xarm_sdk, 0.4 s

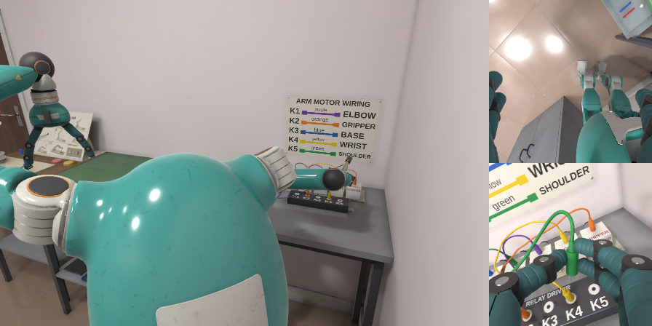R 263 -688 983, 60 -73 -32, -80 -52 -30, 5, tips 0 -11 144, 12 11 146, -12 13 146. L 366 244 1180, 0 0 -100, 0 -100 0, 126, tips 0 75 145, 12 -74 147, -12 -74 147. Base. Camera -541 104 1453, 85 -39 -36, -42 -91 -1
right.set_servo_cartesian([263.2, -688.0, 982.9, -136.2, -64.0, -97.6])
right.set_gripper_position(35)
right.move_thumb(0.0, -10.6, 144.3)
right.move_index(11.5, 10.8, 146.1)
right.move_middle(-11.5, 12.6, 146.5)
left.set_servo_cartesian([366.1, 243.9, 1179.5, 179.8, -0.2, 0.0])
left.set_gripper_position(850)
left.move_thumb(0.0, 75.1, 145.4)
left.move_index(11.5, -74.0, 146.6)
left.move_middle(-11.5, -74.0, 146.5)
base.move(0.0, 0.0, 0.0)

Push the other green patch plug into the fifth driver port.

right.set_servo_cartesian([259.2, -689.2, 942.2, -138.4, -81.2, -90.3])
right.set_gripper_position(0)
right.move_thumb(0.0, 12.0, 131.9)
right.move_index(11.5, -8.0, 137.3)
right.move_middle(-11.5, -7.3, 137.5)
left.set_servo_cartesian([365.9, 243.7, 1179.3, 179.8, -0.1, 0.0])
base.move(-0.1, -0.2, 0.0)
